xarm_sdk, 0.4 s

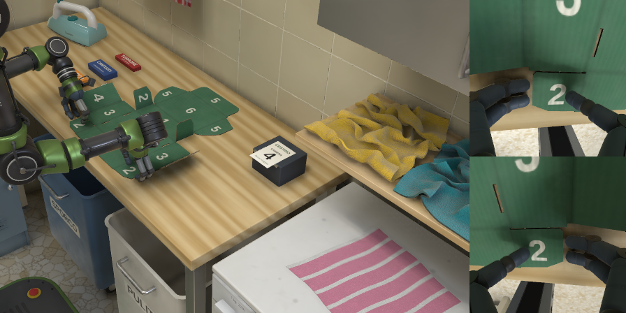R 435 -176 6, -1 16 -99, 1 -99 -16, 45, tips 0 -32 129, 12 30 131, -12 31 131. L 434 158 5, 0 -15 -99, 0 -99 15, 45, tips 0 31 129, 12 -30 131, -12 -31 130. Base. Camera -244 -1383 1102, 53 60 -60, 76 -64 3
right.set_servo_cartesian([434.5, -175.8, 5.8, -171.0, 0.2, 0.6])
right.set_gripper_position(304)
right.move_thumb(0.0, -31.7, 129.4)
right.move_index(11.5, 30.3, 130.6)
right.move_middle(-11.5, 30.5, 130.7)
left.set_servo_cartesian([433.8, 157.7, 5.5, 171.1, 0.1, 0.2])
left.set_gripper_position(303)
left.move_thumb(0.0, 31.4, 129.2)
left.move_index(11.5, -30.5, 131.0)
left.move_middle(-11.5, -30.7, 130.5)
base.move(0.0, 0.0, 0.0)

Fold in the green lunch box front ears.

right.set_servo_cartesian([434.3, -164.6, 7.3, -169.8, 0.1, 0.4])
right.set_gripper_position(309)
right.move_thumb(0.0, -31.9, 129.4)
right.move_index(11.5, 29.9, 130.5)
right.move_middle(-11.5, 31.3, 130.8)
left.set_servo_cartesian([433.4, 145.8, 7.4, 169.8, -0.2, 0.2])
left.move_index(11.5, -30.1, 131.3)
left.move_middle(-11.5, -31.2, 130.2)
base.move(0.1, 0.1, 0.0)
